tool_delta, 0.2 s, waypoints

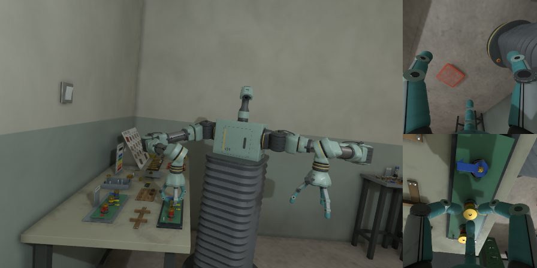R -84 444 994, 0 100 1, 97 0 -26, 34, tips 0 -25 132, 21 12 132, -21 13 133. L 502 338 880, 0 100 0, -92 0 38, 142, tips 0 82 147, 71 -41 147, -71 -41 147. Base. Camera 488, 1 11 99, 99 -11 0

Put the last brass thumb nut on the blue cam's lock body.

R500500500500500500501t500499501i501501500m499500500 L500500500 B500500500
